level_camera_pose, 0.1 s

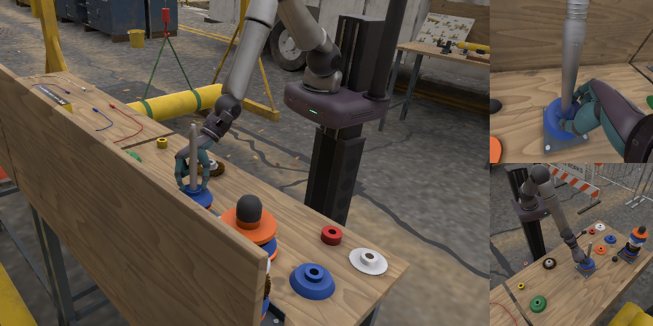R -107 548 859, 11 87 -48, -97 -1 -23, 26, tips 18 17 125, 16 71 126, 6 45 62, -10 43 56, -22 42 51. Base. Camera 653, 3 48 88, 100 -6 0
R473637465511587452403499477026t500500500i500500500m500500500r500500500l500500500 B500500500

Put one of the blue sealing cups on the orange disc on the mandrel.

R472634474510587451402500480043t499485500i500518500m500499505r500498504l500498504
